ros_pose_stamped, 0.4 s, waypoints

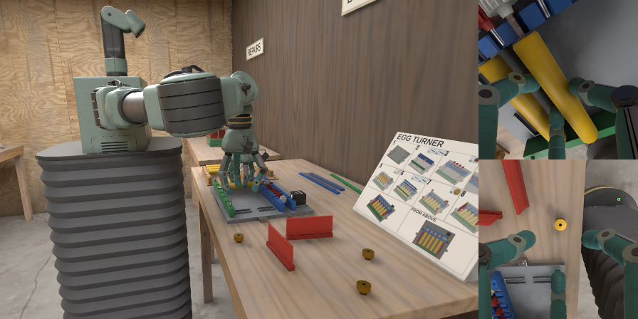R 338 -299 162, 0 0 -100, -85 53 0, 55, tips 0 -36 147, 31 18 147, -31 18 146. L 437 85 50, -1 1 -100, 2 -100 -1, 36, tips 0 21 146, 25 -15 146, -23 -16 147. Base. Camera 171 -1009 387, 22 95 -21, 97 -23 -2
right_pose: {position: {x: 0.3380, y: -0.2989, z: 0.1622}, orientation: {x: 0.486, y: -0.874, z: 0.000, w: 0.001}}
right_gripper: {position: 0.0552}
right_thumb: {thumb_x: 0.0000, thumb_y: -0.0356, thumb_z: 0.1468}
right_index: {index_x: 0.0310, index_y: 0.0182, index_z: 0.1466}
right_middle: {middle_x: -0.0306, middle_y: 0.0178, middle_z: 0.1464}
left_pose: {position: {x: 0.4366, y: 0.0855, z: 0.0498}, orientation: {x: -1.000, y: -0.009, z: 0.006, w: 0.003}}
left_gripper: {position: 0.0365}
left_thumb: {thumb_x: 0.0000, thumb_y: 0.0212, thumb_z: 0.1462}
left_index: {index_x: 0.0248, index_y: -0.0153, index_z: 0.1464}
left_middle: {middle_x: -0.0234, middle_y: -0.0159, middle_z: 0.1471}
base: {forward: 0.0000, left: 0.0000, turn_left: 0.000}

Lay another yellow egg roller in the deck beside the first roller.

right_pose: {position: {x: 0.3380, y: -0.2989, z: 0.1622}, orientation: {x: 0.486, y: -0.874, z: 0.001, w: 0.001}}
right_index: {index_x: 0.0308, index_y: 0.0178, index_z: 0.1466}
right_middle: {middle_x: -0.0304, middle_y: 0.0178, middle_z: 0.1464}
left_pose: {position: {x: 0.4368, y: 0.0851, z: 0.0412}, orientation: {x: -1.000, y: -0.010, z: 0.007, w: 0.003}}
left_gripper: {position: 0.0220}
left_thumb: {thumb_x: 0.0000, thumb_y: 0.0097, thumb_z: 0.1412}
left_index: {index_x: 0.0208, index_y: -0.0078, index_z: 0.1441}
left_middle: {middle_x: -0.0199, middle_y: -0.0100, middle_z: 0.1458}
base: {forward: 0.0000, left: 0.0002, turn_left: 0.000}
